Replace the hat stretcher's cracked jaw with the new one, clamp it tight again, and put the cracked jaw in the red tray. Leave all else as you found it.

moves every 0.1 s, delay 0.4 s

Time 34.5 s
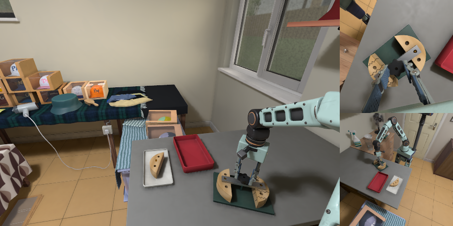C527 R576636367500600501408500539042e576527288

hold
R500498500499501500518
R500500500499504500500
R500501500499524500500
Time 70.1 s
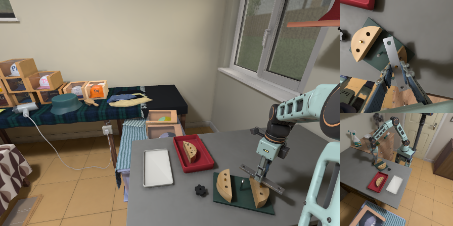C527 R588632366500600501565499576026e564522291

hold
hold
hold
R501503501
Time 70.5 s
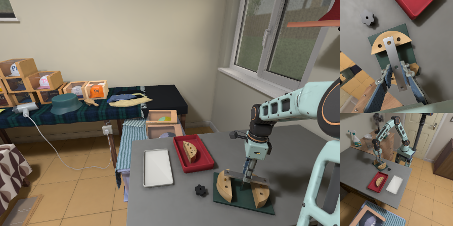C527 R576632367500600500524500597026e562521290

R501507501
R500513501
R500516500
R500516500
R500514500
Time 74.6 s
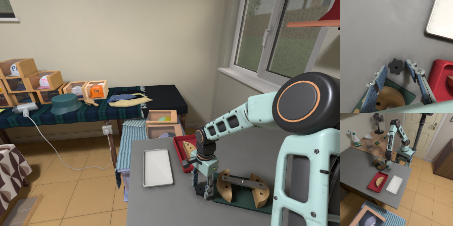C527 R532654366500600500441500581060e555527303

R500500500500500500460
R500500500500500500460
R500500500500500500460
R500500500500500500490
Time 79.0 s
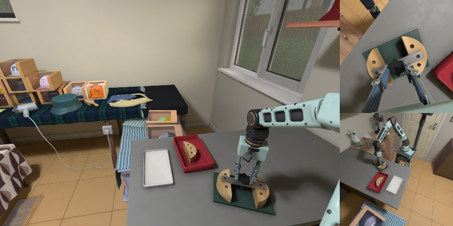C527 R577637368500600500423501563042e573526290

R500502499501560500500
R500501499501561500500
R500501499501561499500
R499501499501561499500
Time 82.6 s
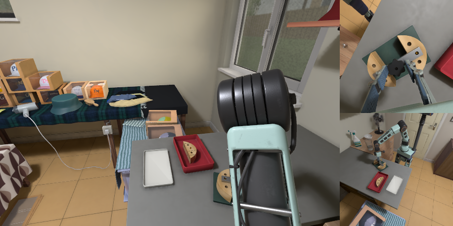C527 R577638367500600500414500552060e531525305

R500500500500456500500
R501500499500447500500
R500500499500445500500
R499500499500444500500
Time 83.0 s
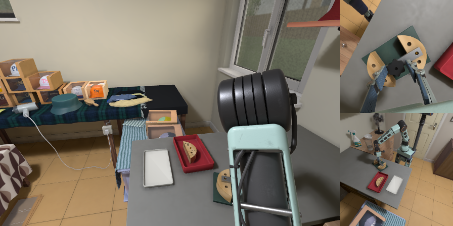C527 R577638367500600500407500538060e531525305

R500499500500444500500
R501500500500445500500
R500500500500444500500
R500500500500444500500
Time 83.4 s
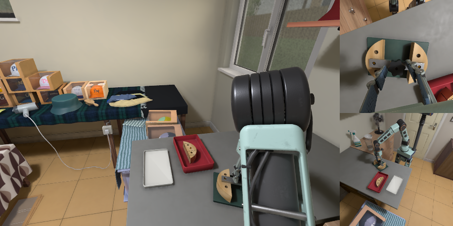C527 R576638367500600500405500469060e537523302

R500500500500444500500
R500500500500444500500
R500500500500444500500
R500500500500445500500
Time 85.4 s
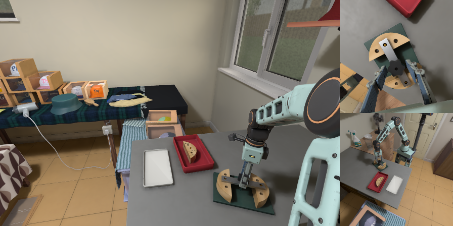C527 R576637367500600500519500598060e561522293

R500500500500500500490
R500500500500500500490
R500500500500504500490
R500500500500524500500
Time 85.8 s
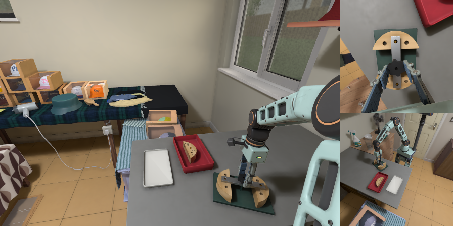C527 R576637367500600500501500600043e562523293

R500500500500544500500
R500500500500554500500
R500500500500556500500
R500500501500556500500
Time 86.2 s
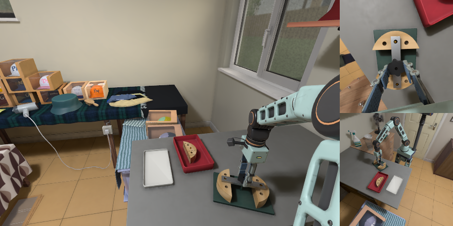C527 R576637367500600500508500600042e561523293

R500500501500556500500
R500500501500556499500
R500500501500556499500
R500500501500556500500
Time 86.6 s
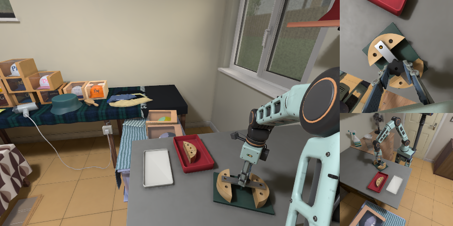C527 R576637367500600500576500564042e556522295

R500500501500556500500
R500500501500556499500
R500500501500556499500
R501500501500557500500
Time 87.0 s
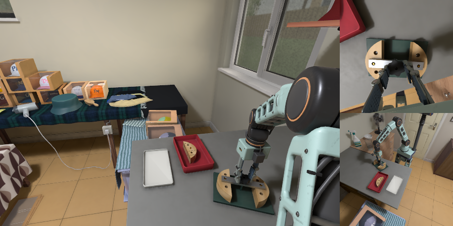C527 R576637367499600500597501476042e551522297

R501500500500556500500
R501500500500556500500
R501500500500556500500
R501500500500557500500
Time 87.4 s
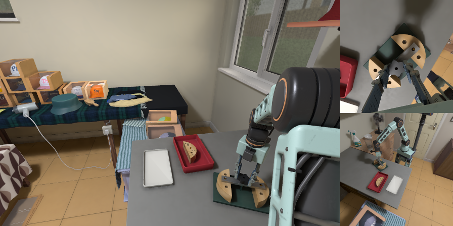C527 R576638367499600500556500417042e546522298

R501501500500556500500
R500501500500556500500
R500501500500556500500
R500501500500555500500
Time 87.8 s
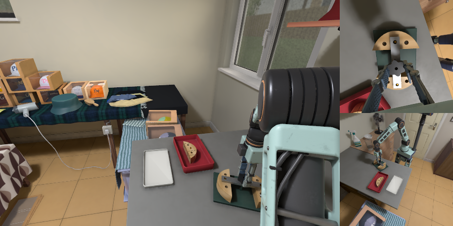C527 R576638367500600500466500406042e541522300

R500501500500556500500
R500501500500556500500
R500501500500555500500
R500501500500546500500
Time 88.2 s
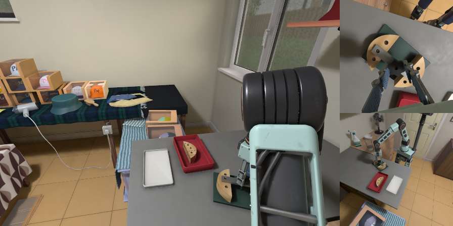C527 R576638367500600500412500452042e535524303

R500501500500536500500e486506506
R500501500500521500500
hold
hold
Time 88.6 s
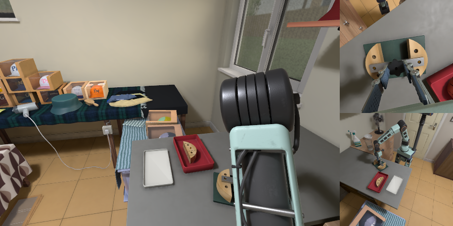C527 R577638367500600500407500537042e530526306

R499501500500500500518
hold
hold
R500500500
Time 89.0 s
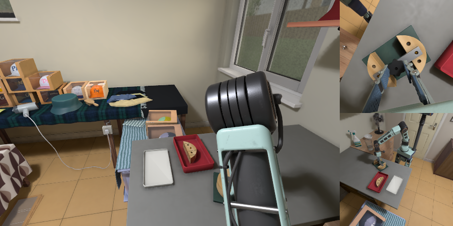C527 R577638367500600500416500554042e527527307

hold
hold
R501500500500496500500
R501500500500475500500
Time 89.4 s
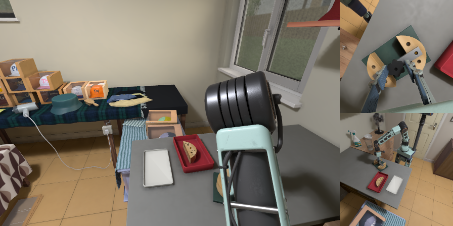C527 R576638367500600500416500554060e527527307

R500500500500453500500
R500499500500443500500
R500500500500442500500
R500500501500442500500
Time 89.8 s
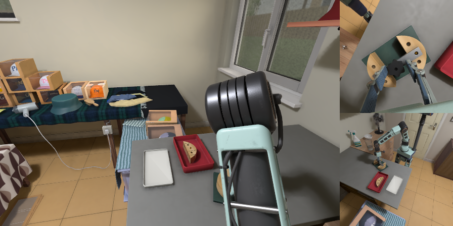C527 R577638367500600500409500541060e529527306

R500500500500442500500
R500500500500441500500
R500500500500441500500
R500500500500442500500
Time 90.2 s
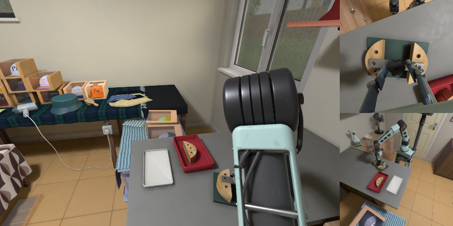C527 R577638367500600500409500458060e535524303

R500500500500441500500
R500500500500442500500
R500500500499442500500
R500500500499442500500
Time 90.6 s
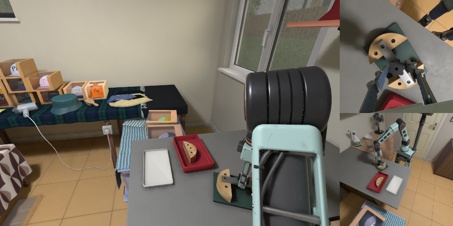C527 R576638367500600500464500407060e541522301

R500500500500441500500
R500500500500442500500
R500499500500442500500
R500499500500442500500
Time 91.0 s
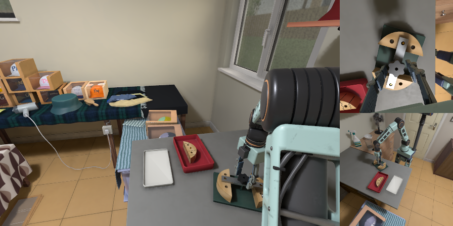C527 R576638367500600500559500419060e546522299

R500500500500444500500
R500500500499452500500
R500500500499463500460
R500500500500479500460
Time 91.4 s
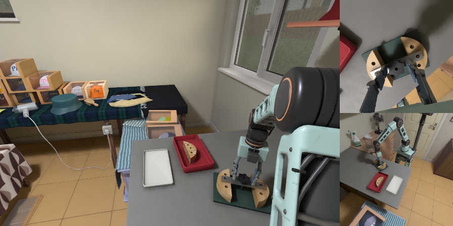C527 R576638367500600500598500482060e551521296

R500500500500493500460
R500500500500500500460
R500500501500501500490
R500500501500501500490
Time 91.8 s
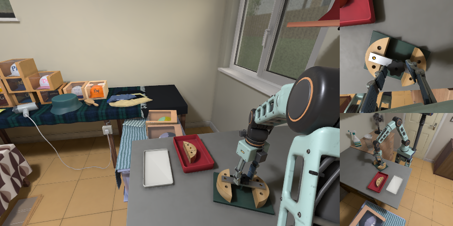C527 R576638367500600500589500546049e554522295

R500500501500504500490
R500500501500524500500
R500500501500546500500
R500501501500557500500
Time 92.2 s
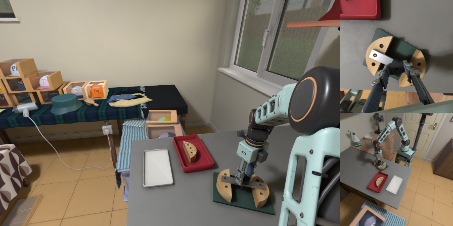C527 R576638367500600500589500546042e554522296

R500501500500560500500
R500501500501560500500
R500501500501559500500
R500501501501558500500
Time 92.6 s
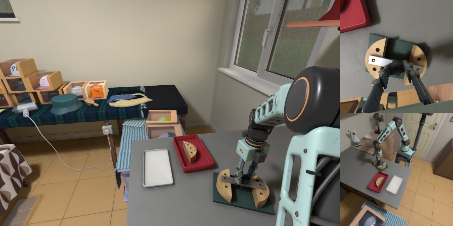C527 R576638367500600500600500492042e551522297

R500501501501559500500
R500501501501559500500
R500501500501559500500
R500501500501559500500
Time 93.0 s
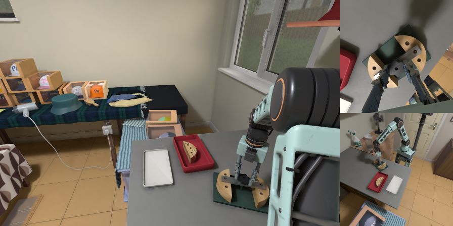C527 R576638367500600500566500425042e546522299

R500501500500559500500
R500501500500559500500
R500501500500559500500
R500501500500558500500
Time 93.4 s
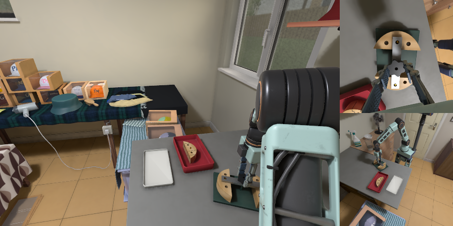C527 R576638367500600500484500401042e540523301

R500501500500559500500
R500501500500559500500
R500501501500557500500
R500501501500548500500
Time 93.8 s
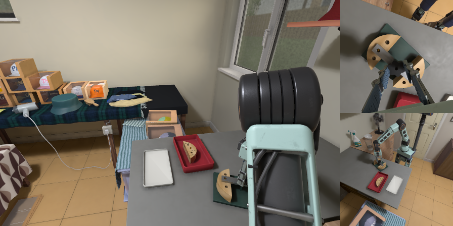C527 R577638367499600500409499458042e535524304

R500501501500537500500e486506507
R500501501500520500500
R500501501500507500500
hold
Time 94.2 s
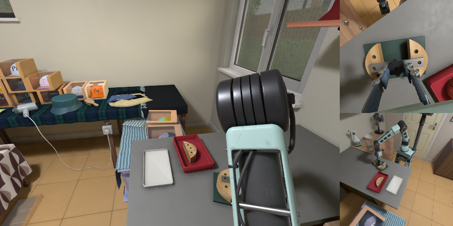C527 R577638367500600500405500531042e529527307

hold
R500501501500499500518
hold
hold
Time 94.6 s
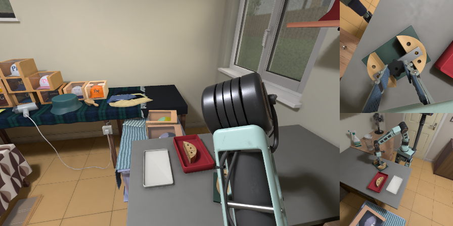C527 R577638367500600500416500554042e526528308

hold
R500500499500496500500
R500500499500476500500
R500500500500454500500
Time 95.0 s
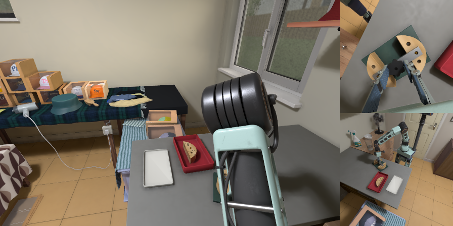C527 R576639367500600500416500554057e526528308

R501500500500444500500
R501499500500442500500
R500499500500441500500
R500499500500441500500
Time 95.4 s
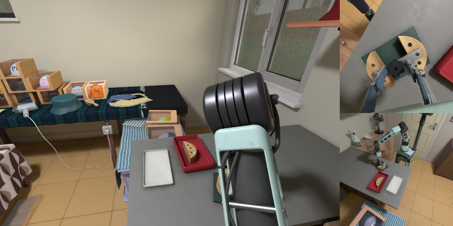C527 R577639367500600500405500531060e529527306

R500500500500441500500
R500500500500441500500
R500500500500442500500
R500500500500442500500
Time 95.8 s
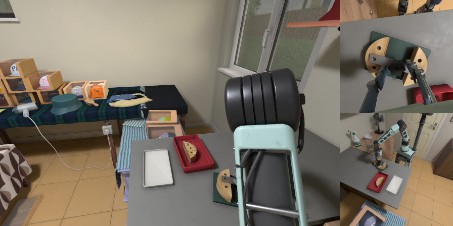C527 R577638367500600500415500448060e535524303

R500500500500441500500
R500500499500441500500
R500500499500442500500
R500500500500442500500
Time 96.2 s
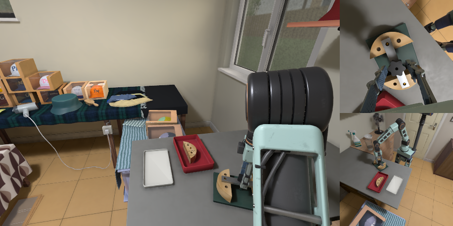C527 R577638367500600500485500401060e541523301

R500500501500441500500
R500500501500441500500
R500500500499442500500
R500500500499444500500
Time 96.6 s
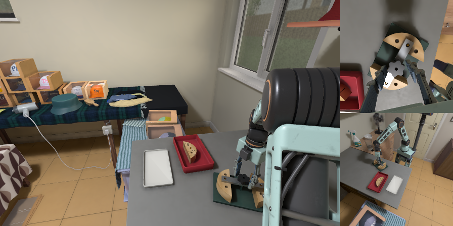C527 R576638367500600500574500433060e546522298

R500500500500453500500
R500500500500463500460
R500500500500480500460
R500500500500493500460
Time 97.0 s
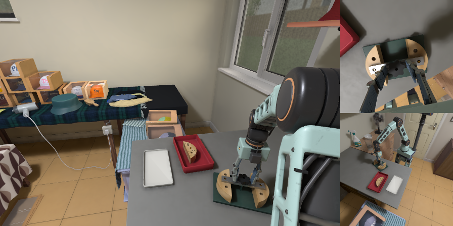C527 R576638367500600500599500513060e552522297

R500500500500499500460
R501500500500501500490
R501500500500501500490
R501500500500504500490
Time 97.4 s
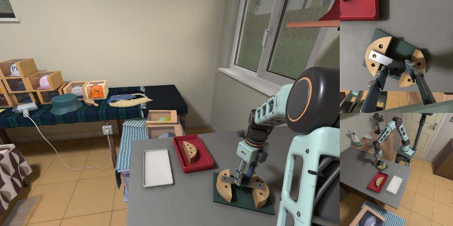C527 R576638367500600500589500546044e554522296

R501500500500522500500
R501500500500542500500
R501500500500551500500
R500500500500553500500
